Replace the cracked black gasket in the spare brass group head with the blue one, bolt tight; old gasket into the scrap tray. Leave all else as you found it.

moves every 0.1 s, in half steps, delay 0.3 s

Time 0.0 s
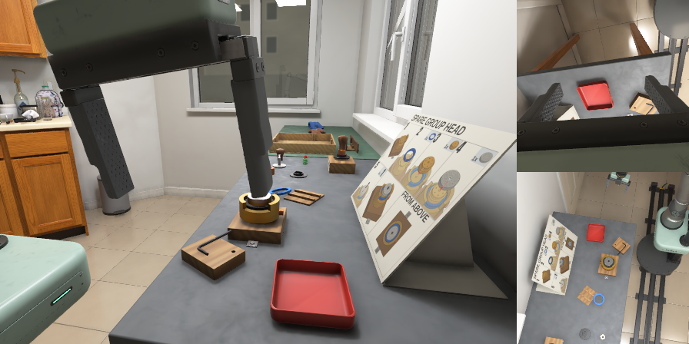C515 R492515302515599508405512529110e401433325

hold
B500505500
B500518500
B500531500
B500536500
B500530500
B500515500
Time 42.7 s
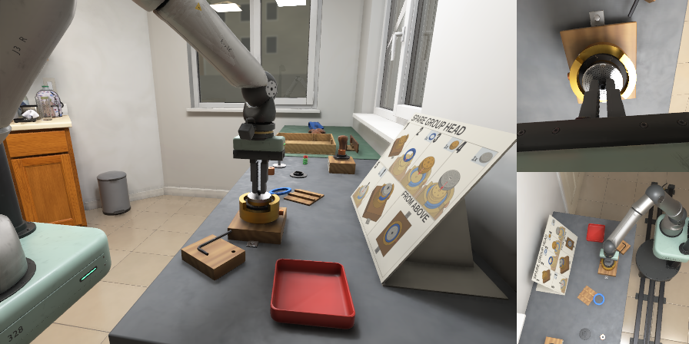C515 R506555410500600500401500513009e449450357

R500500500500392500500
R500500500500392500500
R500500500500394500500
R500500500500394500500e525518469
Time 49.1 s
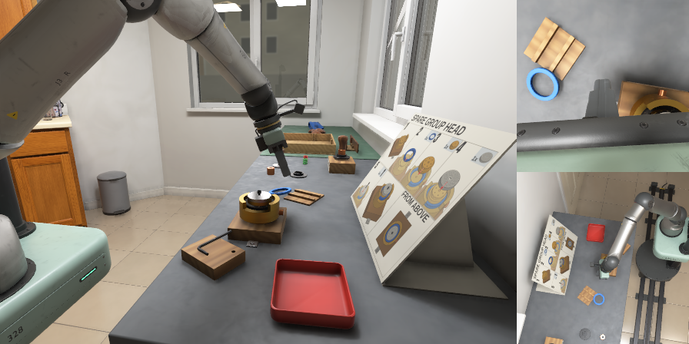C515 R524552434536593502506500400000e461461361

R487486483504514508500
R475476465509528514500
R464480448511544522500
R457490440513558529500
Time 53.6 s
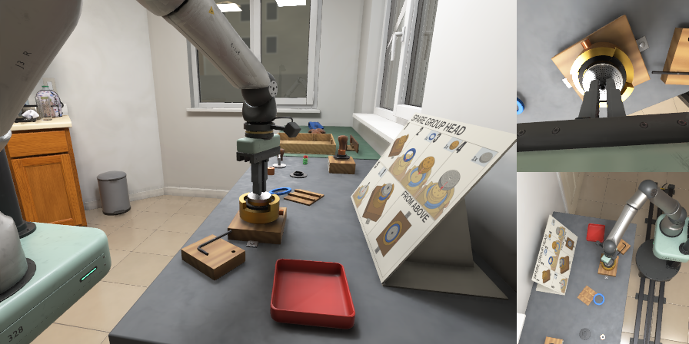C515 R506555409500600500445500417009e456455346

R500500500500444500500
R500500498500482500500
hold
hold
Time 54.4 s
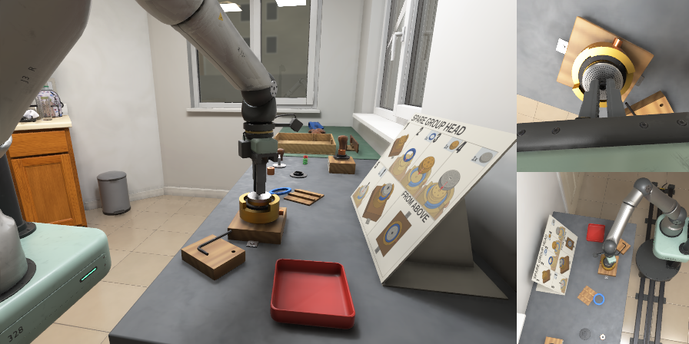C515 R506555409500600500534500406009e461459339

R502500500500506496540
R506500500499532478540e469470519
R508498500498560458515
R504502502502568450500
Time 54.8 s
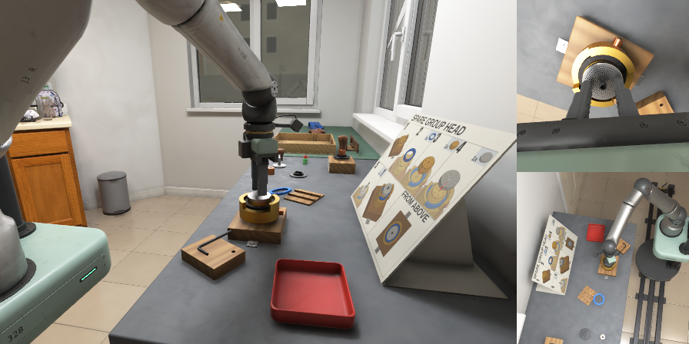C515 R506555409500600500534500406030e461460340

R500508500508560452500e436460555
R498512498507536470500
R500516498
R502516498500502498500
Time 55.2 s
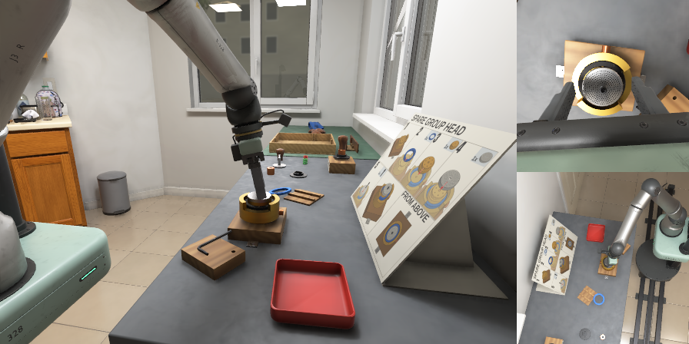C515 R507555409521598496503495400075e451451348

R498512500500500500460
R498506500500500500460
R500502500500500500460
R500500500498500500490
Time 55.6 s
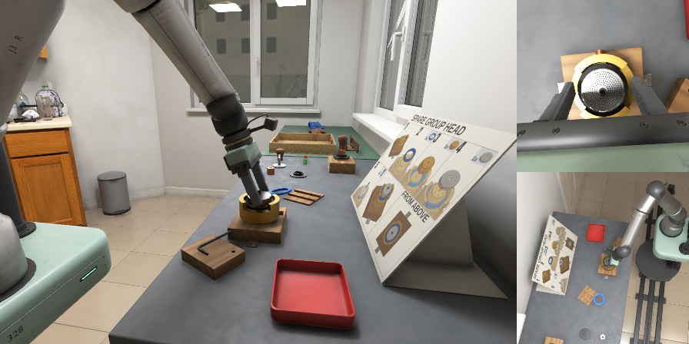C515 R507559409537593493480500402075e447449353

R500500500498500500490
R500496500500500500490
R500490500
R500480500
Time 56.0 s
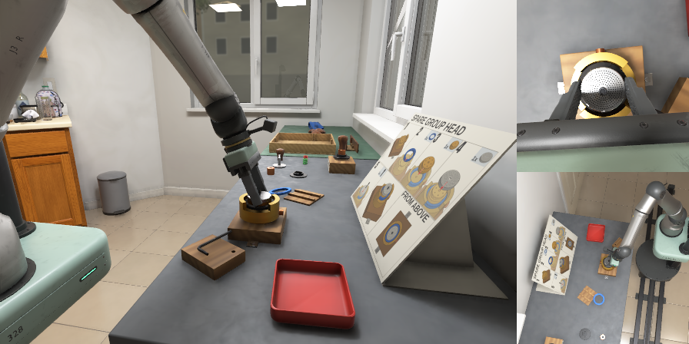C515 R507559409537593493480500402057e447449353

R500478500
R500484500
hold
R500496500
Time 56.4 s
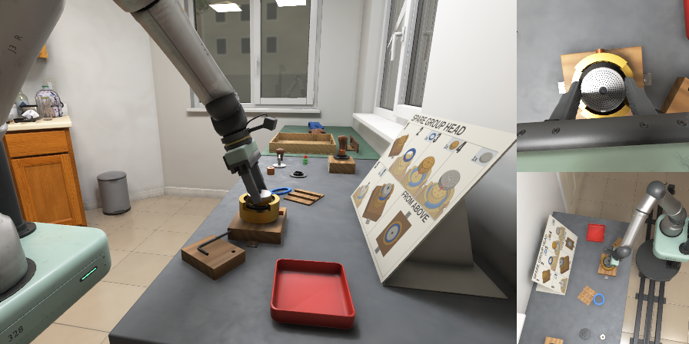C515 R507557409537593493480500402057e446448353

hold
R500494500
R502482504
R506470510500498500500
R519470527500494500500
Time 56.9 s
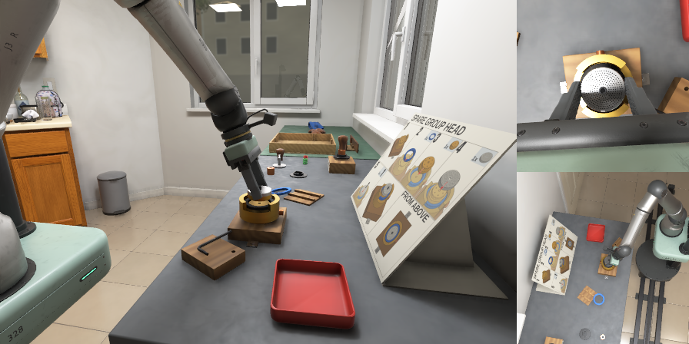C515 R507556409537593493480500402057e445448352

R534476548500488500500
R549492574500480502500
R562502591500472502500
R568510599500468500500e574570537
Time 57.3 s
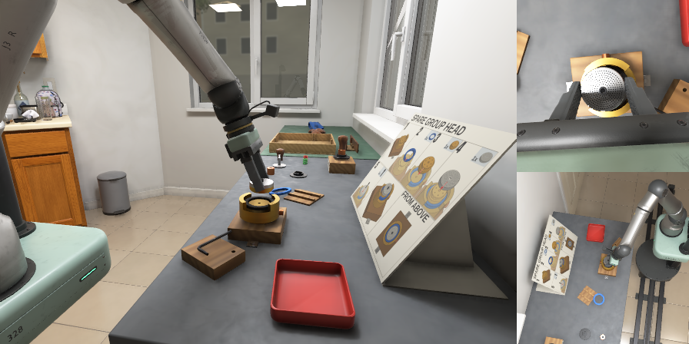C515 R509551412537593493482500402057e445448352

R568510603502464500500
R570512603502462500500
R568514601502464498500
R564526593502468496500
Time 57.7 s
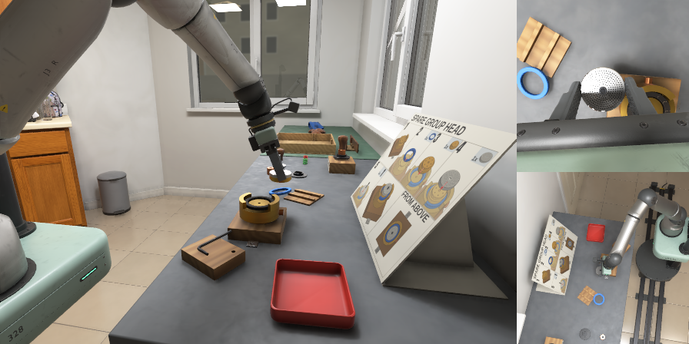C515 R522551431536593500502499400057e459459359

R556540583502472496500
R536552554500478496500
R515554525500486496500
R506530506
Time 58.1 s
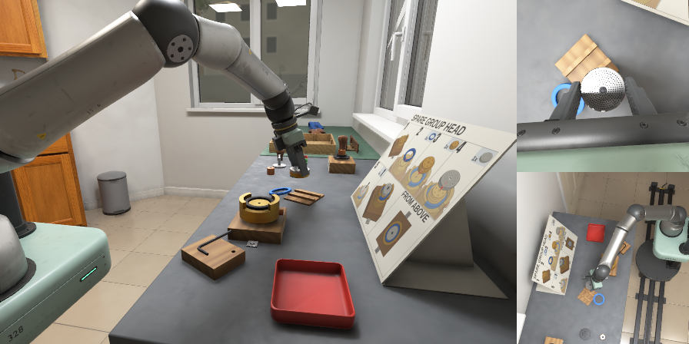C515 R537555452534593510528500404057e471478371

R500508500
hold
hold
R500512502e506512498
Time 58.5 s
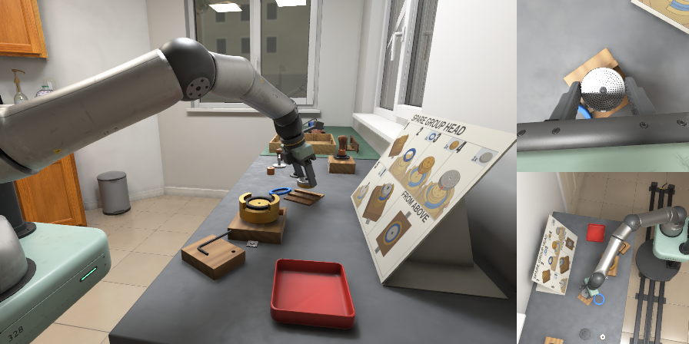C515 R543566460534593514539500408057e475489378

R498524502
R498526500
R498516500
R498510500
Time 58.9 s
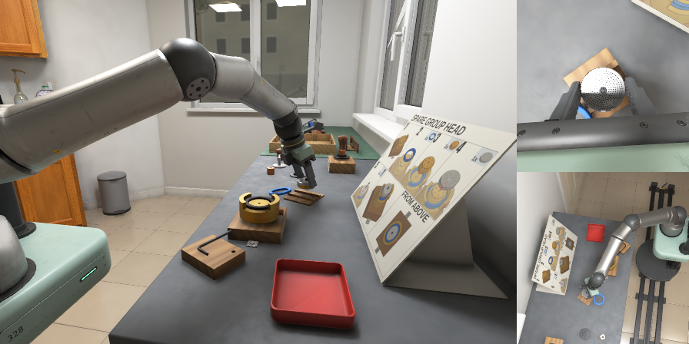C515 R542567460535593514539500408057e475490377

R500508500500500500518
R500504500
hold
hold
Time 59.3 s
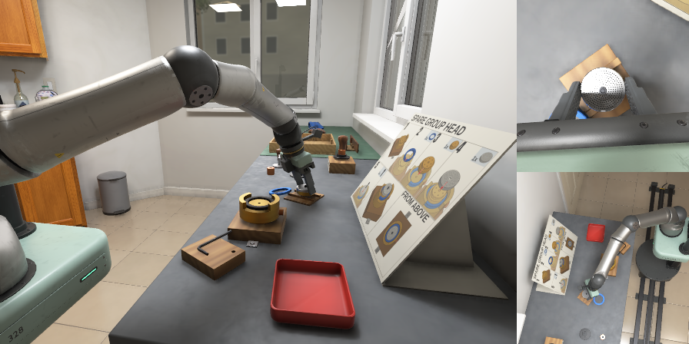C515 R542572460535593514539500408057e476492378

hold
hold
R500470500
R498436498500502500460
R485412479500512502460
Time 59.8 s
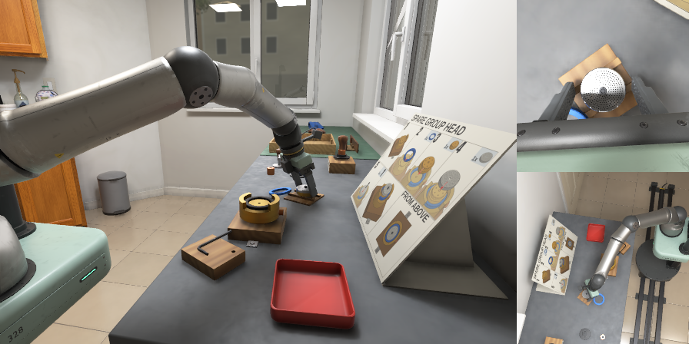C515 R542572460535593514539500408075e476492378

R470412457500522504460
R449434430500530504484e468414447
R430466407498538504500e461410436
R424488397498542504500
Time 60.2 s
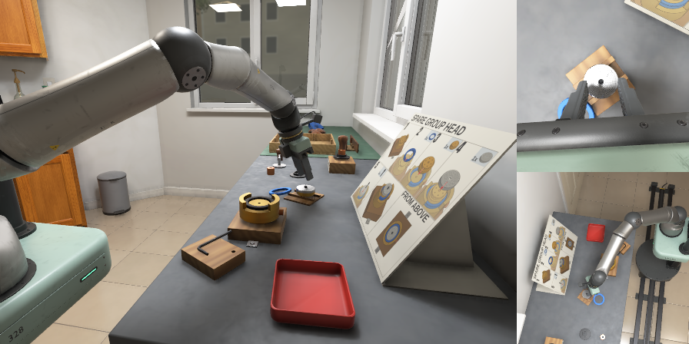C515 R540558457535593512533500406035e473485376

R422496397500542504500
R422500397500538502500
R426504403498534502500
R443516425498526502500
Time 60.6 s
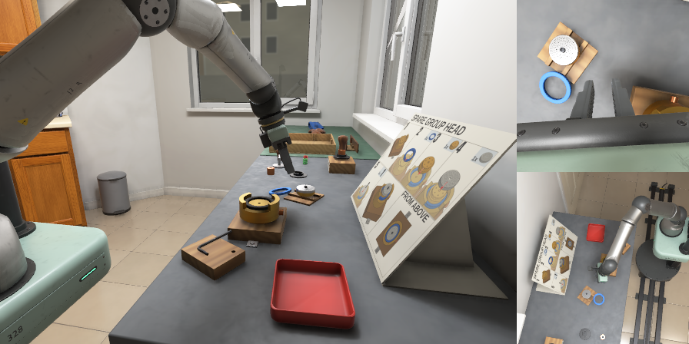C515 R525550437535594502505501400023e464466364

R462526450498516502500
R481518475e494496492
R494506492500502500500
hold
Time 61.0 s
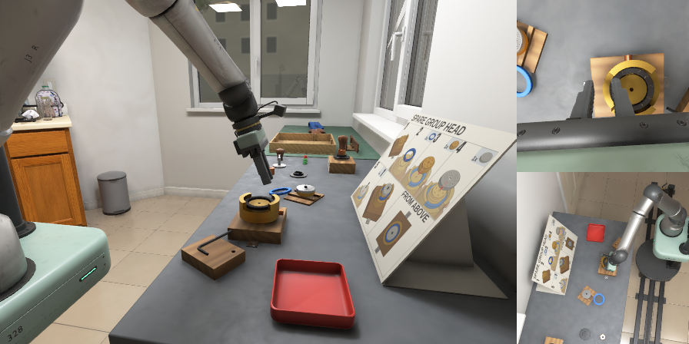C515 R510553419534594494483500402023e451452356

hold
R500514502
R500524502
R500524500
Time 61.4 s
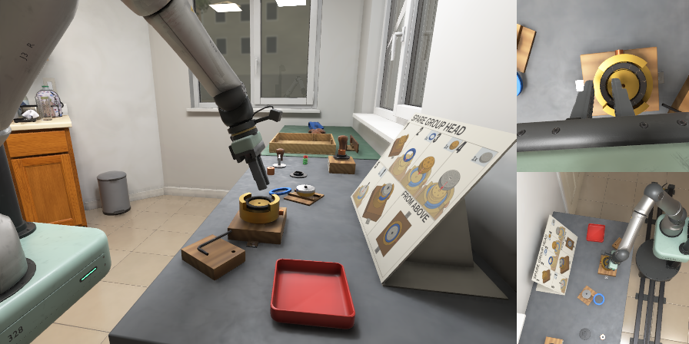C515 R509554417534594493481500402023e449451355

R498518500
R498512500
R500510500
R500508500
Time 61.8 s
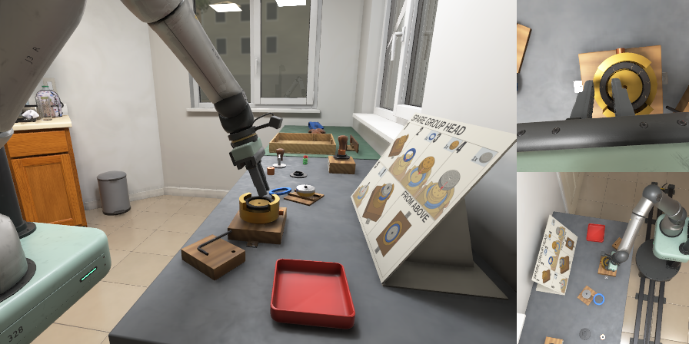C515 R509558417534594493480500402023e451452356

R500506500
hold
hold
R500500500500500500477
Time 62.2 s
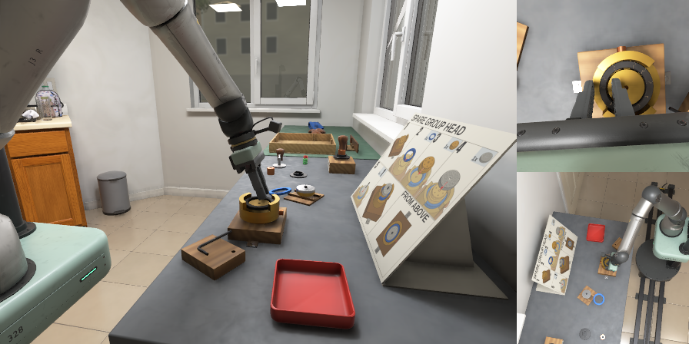C515 R509560417534594493481500402023e452453357

hold
hold
hold
hold
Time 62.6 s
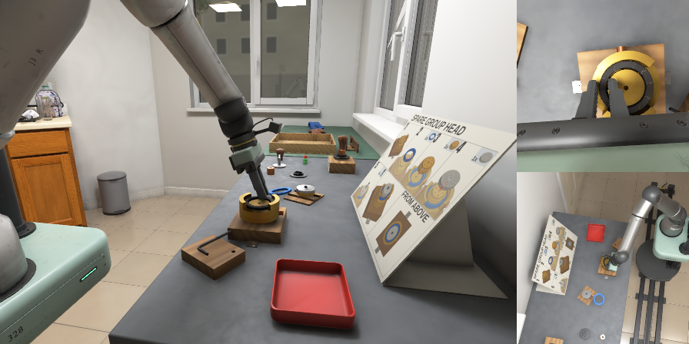C515 R509561417534594494481500402009e452453357

hold
R500488500
R500474500
R500462500
R502458494
R509464468500498500500
